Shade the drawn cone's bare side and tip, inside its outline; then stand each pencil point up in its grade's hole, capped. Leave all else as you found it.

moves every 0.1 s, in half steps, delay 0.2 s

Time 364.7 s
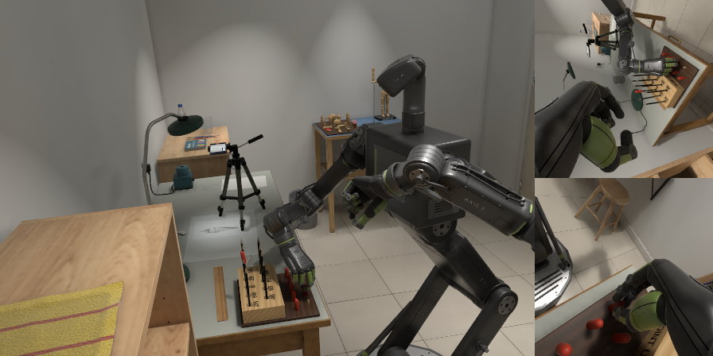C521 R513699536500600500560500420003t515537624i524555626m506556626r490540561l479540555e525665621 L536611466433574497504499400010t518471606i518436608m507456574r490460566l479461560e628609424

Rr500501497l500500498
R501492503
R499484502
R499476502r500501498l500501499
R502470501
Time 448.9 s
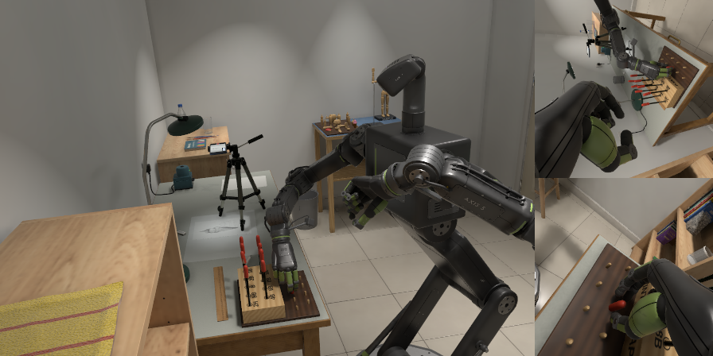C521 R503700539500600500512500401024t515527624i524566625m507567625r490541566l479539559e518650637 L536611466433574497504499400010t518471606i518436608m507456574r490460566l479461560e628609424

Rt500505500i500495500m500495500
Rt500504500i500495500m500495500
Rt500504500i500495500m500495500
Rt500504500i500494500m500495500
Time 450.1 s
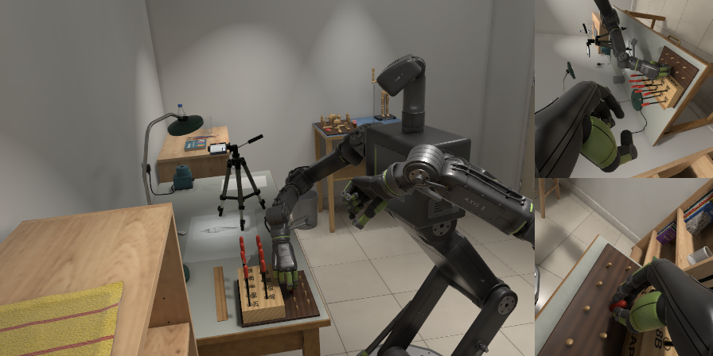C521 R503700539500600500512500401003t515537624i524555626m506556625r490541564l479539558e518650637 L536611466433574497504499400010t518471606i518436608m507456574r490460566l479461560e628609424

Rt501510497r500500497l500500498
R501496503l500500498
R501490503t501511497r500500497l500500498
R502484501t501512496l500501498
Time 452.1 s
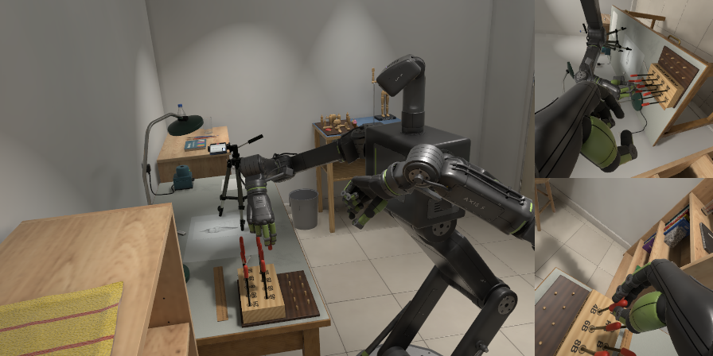C521 R484649526502600504513503401003t515537624i524554625m506556625r490543556l478542551e500625614 L536611466433574497504499400010t518471606i518436608m507456574r490460566l479461560e628608424

R441506494495502502500
R465522499
R484518501
hold
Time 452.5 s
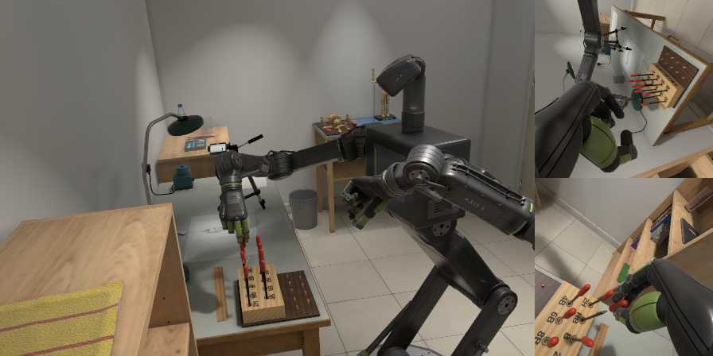C521 R469648523501600501512501401003t515537624i524554625m506556625r490543556l478542551e499623608 L536611466433574497504499400010t518471606i518436608m507456574r490460566l479461560e628608424

hold
hold
hold
hold
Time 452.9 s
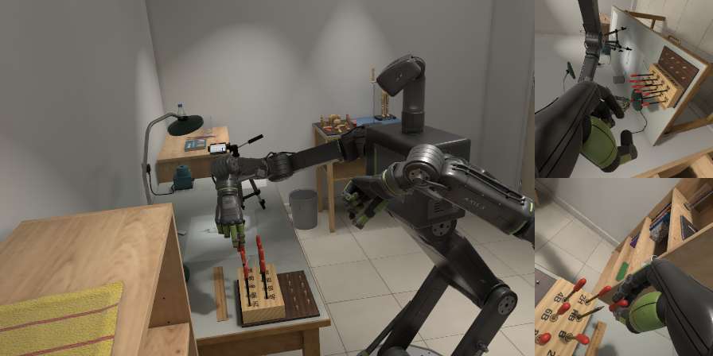C521 R467650522500600501512501401003t515537624i524554625m506556625r490543556l478542551e499623607 L536611466433574497504499400010t518471606i518436608m507456574r490460566l479461560e628608424

R503498504
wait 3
R498490499
R497484496
R499486497
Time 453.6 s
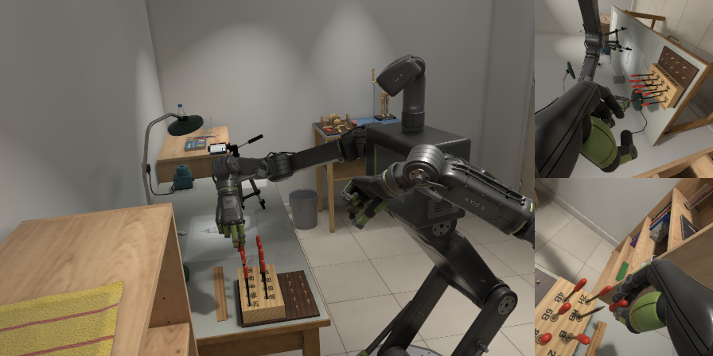C521 R467649522500600501512501401003t515537624i524554625m506556625r490543556l478542551e499623607 L536611466433574497504499400010t518471606i518436608m507456574r490460566l479461560e628608424

Rt502513496i497493497
hold
hold
R501500503
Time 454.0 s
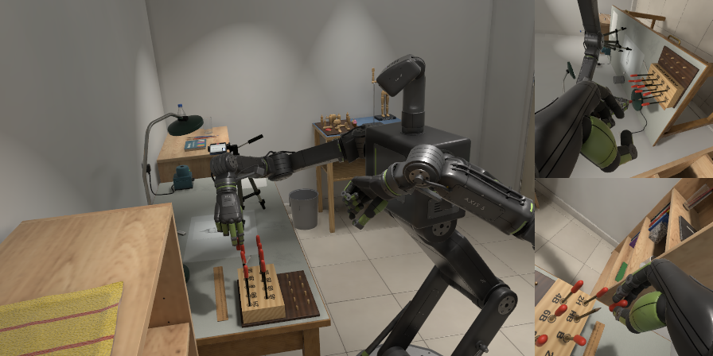C521 R467648522500600501512501401003t515537624i523554625m506556625r490543556l478542551e499622606 L536611466433574497504499400010t518471606i518436608m507456574r490460566l479461560e628608424

R503504504
R505508503
R505510503
R505508503
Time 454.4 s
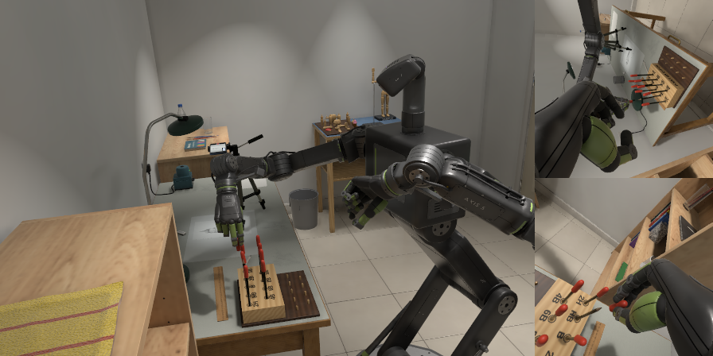C521 R467648522500600501512501401003t515537624i523554625m506556625r490543556l478542551e499623607 L536611466433574497504499400010t518471606i518436608m507456574r490460566l479461560e628608424

R505508503
R507508503e501502507
R507510503e501502507
R505508503
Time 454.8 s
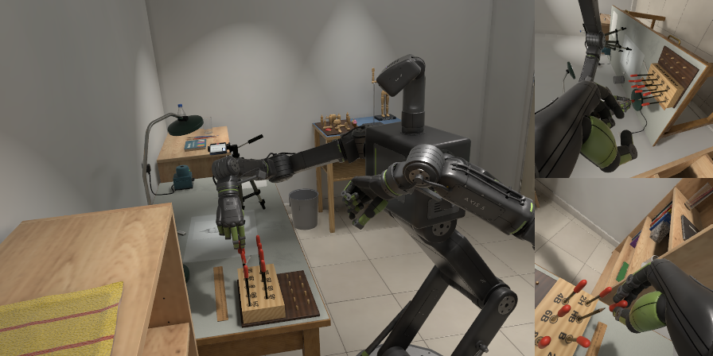C521 R468651522500600501512501401003t515537624i523554625m506556625r490543556l478542551e499624608 L536611466433574497504499400010t518471606i518436608m507456574r490460566l479461560e628608424

R505508503
R503508504
R501508503
R501510503
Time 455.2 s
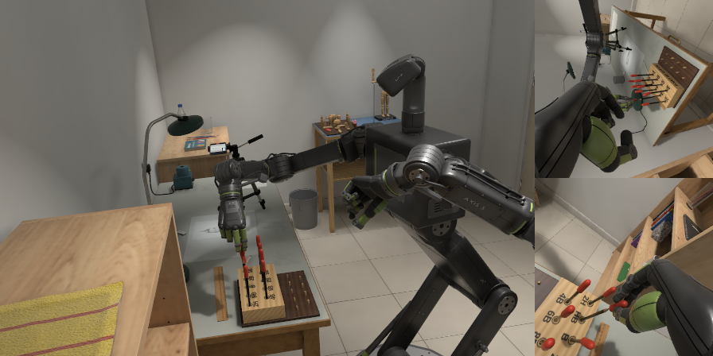C521 R469653522500600501512501401003t515537624i523554625m506556625r490543556l478542551e500625608 L536611466433574497504499400010t518471606i518436608m507456574r490460566l479461560e628608424

R503510504
R503510504
R501508503
R501508503t501514495i499493497
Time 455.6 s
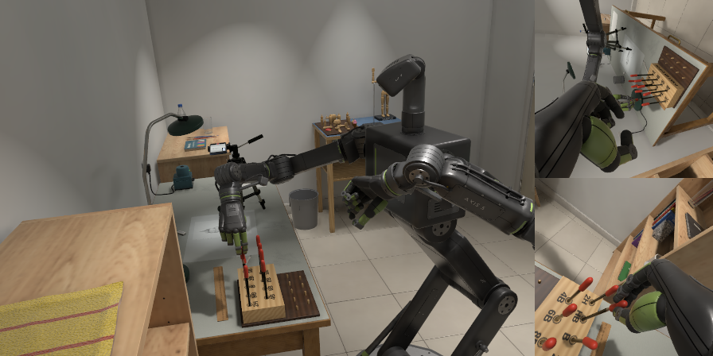C521 R469656522500600501512501401003t515537624i523554625m506556625r490543556l478542551e500627609 L536611466433574497504499400010t518471606i518436608m507456574r490460566l479461560e628608424

R502510501
R502510501
R501508503
R501508503
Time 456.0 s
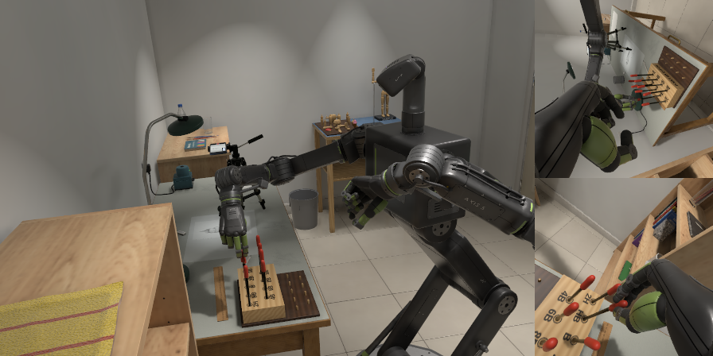C521 R469658522500600500512500401003t514537624i524554625m506556625r490543556l478542551e500628609 L536611466433574497504499400010t518471606i518436608m507456574r490460566l479461560e628608424

R501510503
R501510503
R501510503
R501508503
